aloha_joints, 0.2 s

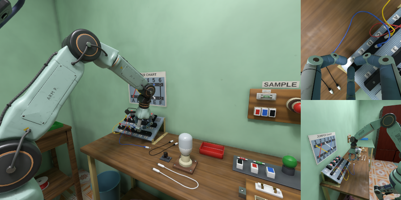R joints 10 20 96 22 54 -41, 498 -14 100, 7 27 -96, 95 29 15, 18, tips 0 -17 133, 15 8 133, -15 9 132. Torso joints 172. Base. Camera -100 -491 418, 82 55 -19, 55 -84 -5
[0.167, 0.355, 1.670, 0.393, 0.941, -0.709, 0.13, 0.000, -0.017, 0.133, 0.015, 0.008, 0.133, -0.015, 0.009, 0.132, 0.172, 0.000, 0.000, 0.000]

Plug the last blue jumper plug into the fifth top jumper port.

[0.153, 0.353, 1.687, 0.340, 0.914, -0.959, 0.13, 0.000, -0.017, 0.132, 0.015, 0.008, 0.132, -0.015, 0.008, 0.132, 0.172, 0.000, 0.000, 0.000]
